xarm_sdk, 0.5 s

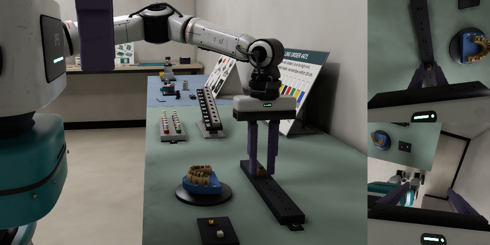R 231 -286 323, 0 0 -100, 0 -100 0, 128. L 555 98 37, 0 1 -100, -100 8 0, 30. Base. Camera 246 -646 336, 17 96 -23, 98 -18 -2
right.set_servo_cartesian([231.1, -285.9, 322.7, -179.9, 0.0, -0.1])
right.set_gripper_position(850)
left.set_servo_cartesian([555.4, 98.2, 37.5, 180.0, 0.4, -94.8])
left.set_gripper_position(201)
base.move(0.0, 0.0, 0.0)

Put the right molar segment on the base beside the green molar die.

left.set_servo_cartesian([555.4, 98.0, 33.1, 180.0, 0.3, -94.8])
left.set_gripper_position(55)
